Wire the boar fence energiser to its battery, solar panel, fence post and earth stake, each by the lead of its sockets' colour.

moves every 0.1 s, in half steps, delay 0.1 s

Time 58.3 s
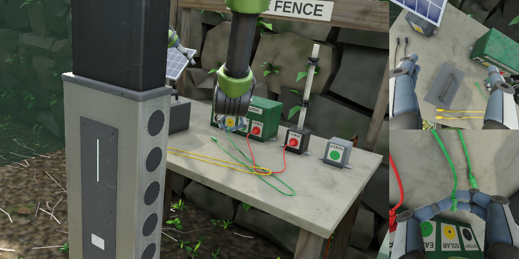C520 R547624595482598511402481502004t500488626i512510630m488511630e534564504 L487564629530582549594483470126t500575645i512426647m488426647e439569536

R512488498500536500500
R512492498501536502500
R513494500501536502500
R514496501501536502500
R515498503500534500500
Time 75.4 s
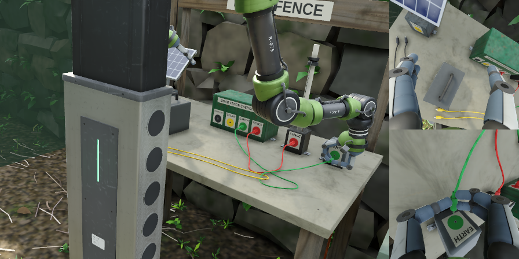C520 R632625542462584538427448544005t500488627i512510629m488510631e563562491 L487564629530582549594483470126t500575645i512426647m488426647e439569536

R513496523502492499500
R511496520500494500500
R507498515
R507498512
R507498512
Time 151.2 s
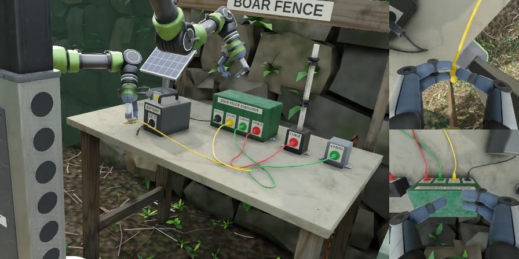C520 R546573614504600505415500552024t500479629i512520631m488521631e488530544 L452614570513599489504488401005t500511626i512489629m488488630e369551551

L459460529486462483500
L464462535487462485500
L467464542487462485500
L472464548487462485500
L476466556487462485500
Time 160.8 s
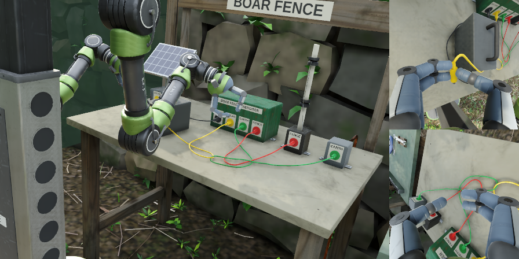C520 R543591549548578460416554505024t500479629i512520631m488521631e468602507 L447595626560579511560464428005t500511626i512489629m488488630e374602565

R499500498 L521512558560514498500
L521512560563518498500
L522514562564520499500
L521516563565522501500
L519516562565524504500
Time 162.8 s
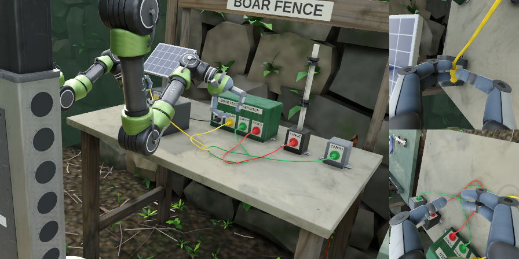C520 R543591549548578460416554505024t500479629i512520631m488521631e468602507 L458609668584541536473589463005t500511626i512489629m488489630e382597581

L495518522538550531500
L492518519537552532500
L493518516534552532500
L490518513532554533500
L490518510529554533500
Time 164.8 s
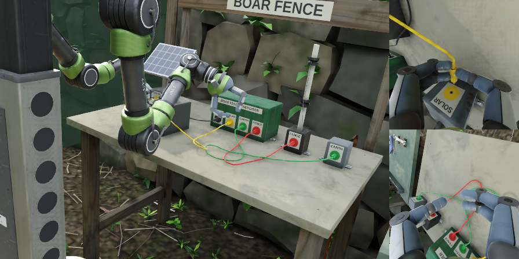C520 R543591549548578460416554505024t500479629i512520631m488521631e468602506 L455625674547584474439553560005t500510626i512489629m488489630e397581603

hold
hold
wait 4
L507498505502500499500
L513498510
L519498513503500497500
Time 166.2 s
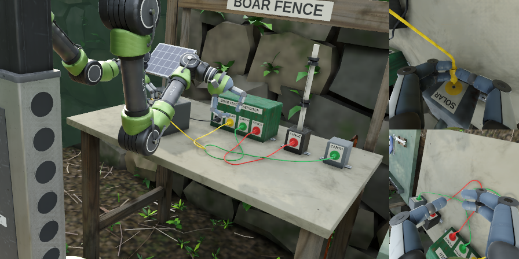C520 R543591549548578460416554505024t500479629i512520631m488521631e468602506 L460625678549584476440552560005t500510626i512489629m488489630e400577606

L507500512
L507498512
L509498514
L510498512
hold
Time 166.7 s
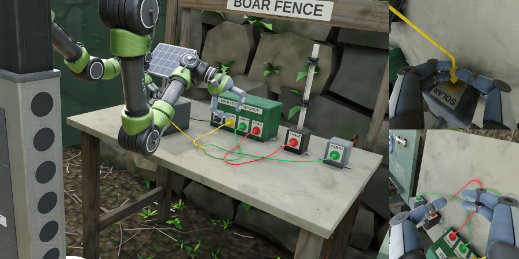C520 R543591549548578460416554505024t500479629i512520631m488521631e468602506 L462625680549584476439552560005t500510626i512489629m488489630e402574609

hold
hold
hold
L504498507
L504498507
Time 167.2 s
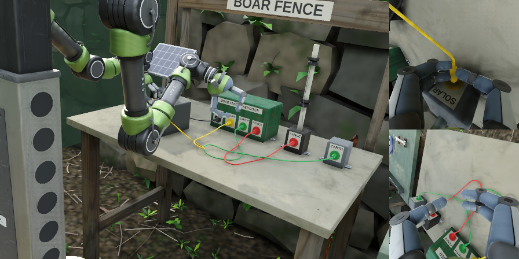C520 R543591549548578460416554505024t500479629i512520631m488521631e468602507 L463625681549584476439552560005t500510626i512488629m488488630e402574609

hold
L504496507
hold
hold
L505496509t500487491i500513493m500514492
L507496512t500482486i500517490m500518489
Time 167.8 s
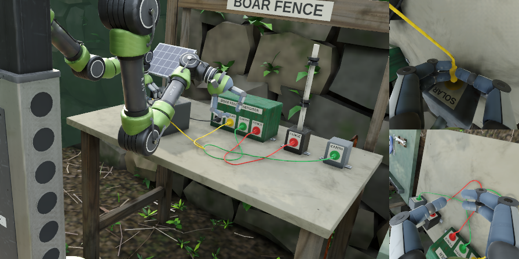C520 R543591549548578460416554505024t500479629i512520631m488521631e468602507 L463625681549584476439552560005t500510626i512488630m488488630e402573609

L508494516502500499500
L510494518i500518489m500519488
L511494520
L512492521503500497500
hold
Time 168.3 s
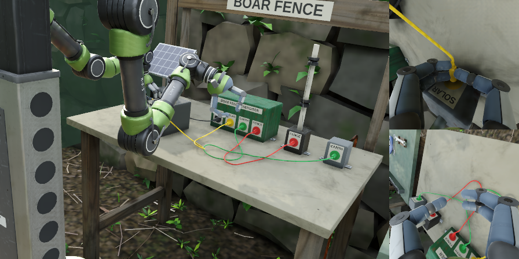C520 R543591548548578460416554505024t500479629i512520631m488521631e468602507 L463625682550584478439552560003t500508624i512488630m488488630e402573610

L508492516500500500500
hold
hold
hold
L504492507t500486491i500516492m500517490
L498492501t500489494i500513494m500514492
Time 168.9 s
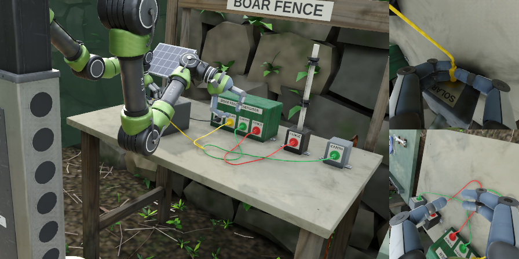C520 R543591549548578460416554505024t500479629i512520631m488521631e468602507 L464625682550584479439552561003t500508624i512488629m488488630e402573609

L496494498t500492497i500510496m500511494
L496496495t500495499i500507497m500509496
L497496497t500498500i500505498m500506497
Lt500498500
Lt500500501i500503499m500504498
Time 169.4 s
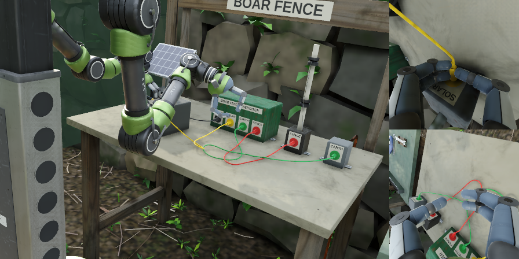C520 R543591549548578460416554505024t500479629i512520631m488521631e468602507 L463625682550584479439552561005t500510627i512488631m488488631e402574609

Lt500500501
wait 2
Lt500501500i500502498m500503498
Lt500505501i500498499m500498499
Lt500509502i500493500m500493500
Lt500510502i500492500m500492500
Lm500493500
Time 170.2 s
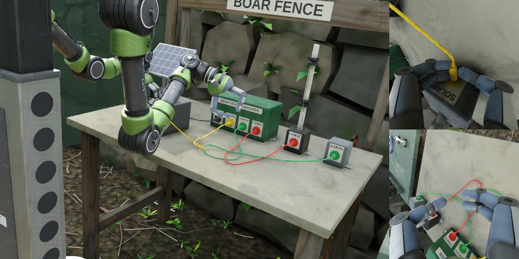C520 R543591549548578460416554505024t500479629i512520631m488521631e468602506 L463625682550584478439552560018t500518629i512483630m488483631e402574609

Li500497500
hold
hold
L493494495
L485486491
L476478486503504503500
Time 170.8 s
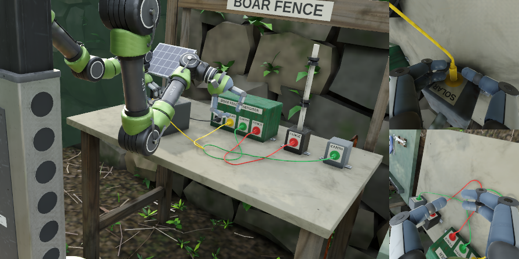C520 R543591549548578460416554505024t500479629i512520631m488521631e468602506 L462624681550584478439552560025t500522629i512480630m488479630e401575608

L465470482508508509500
L457466479513514515500
L447460476518518522500
L442460473521522526500
L435458471522526531500
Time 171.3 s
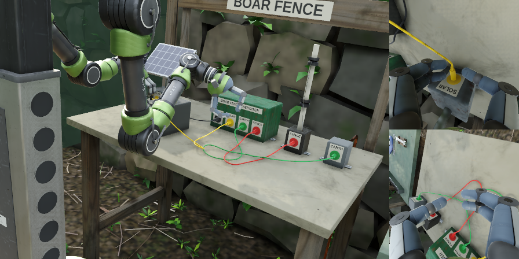C520 R543591549548578460416554505024t500479629i512520631m488521631e468602506 L453618678539590482441539570025t500522629i512480630m488479630e399580603

L429458470525528534500
L426458470528530537500
L422458468530532540500
L419458468531534542500
L418460466533536543500
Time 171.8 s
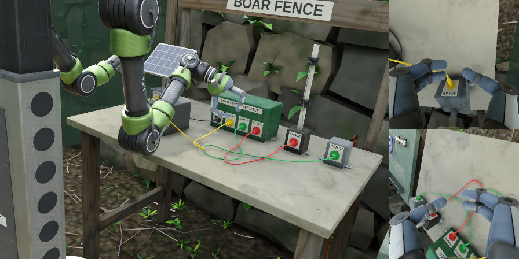C520 R543591549548578460416554505024t500479629i512520631m488521631e468602506 L438610672512599496451510587025t500522629i512480630m488479630e396588593

L417462467533536543500
L417466467534536545500
L417468467534534545500
L421470469533534543500
L423474470531532542500
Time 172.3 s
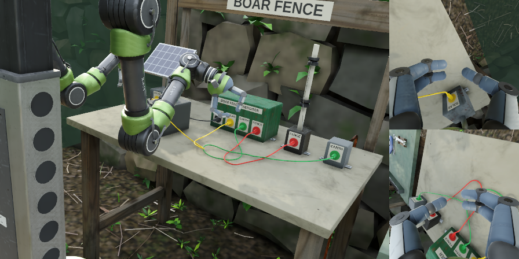C520 R543591549548578460416554505024t500479629i512520631m488521631e468602507 L421603667484597520476477594025t500522629i512480630m488479630e389596579

L429478473529530538500
L433482475528528537500
L440486477527526533500
L447490479524524529500
L455494483520520525500
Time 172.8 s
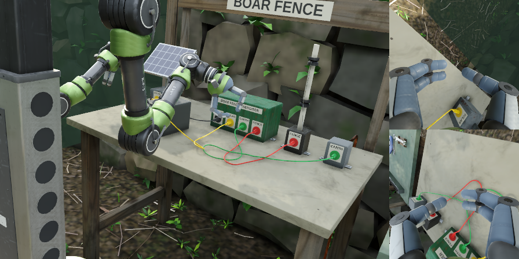C520 R543591549548578460416554505024t500479629i512520631m488521631e468602507 L407599662467585542503457590025t500522629i512480630m488479630e378602564

L463498486514514517500
L474502490508508509500
L482504494504504505500
hold
hold
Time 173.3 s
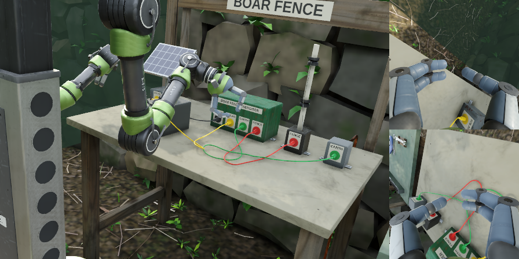C520 R543591549548578460416554505024t500479629i512520631m488521631e468602507 L402599661464579549513452587025t500522629i512480630m488479630e373603557

hold
hold
hold
hold
hold
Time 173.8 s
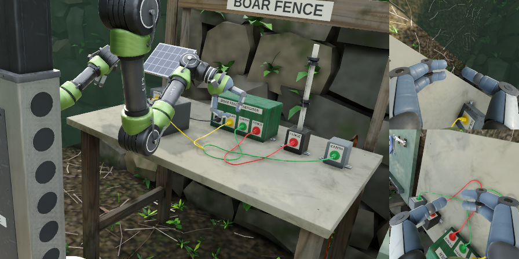C520 R543591549548578460416554505024t500479629i512520631m488521631e468602507 L402599661464579549513452587025t500522629i512480630m488479630e372603557

hold
hold
hold
hold
hold
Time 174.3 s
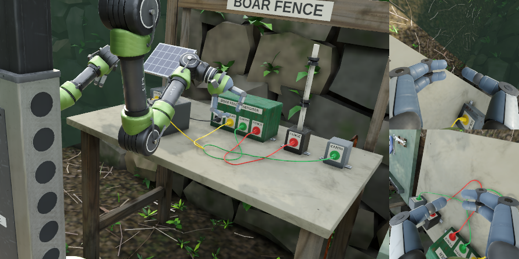C520 R543591549548578460416554505024t500479629i512520631m488521631e468602507 L402600661464579549513452587025t500522629i512480630m488479630e373603557

done
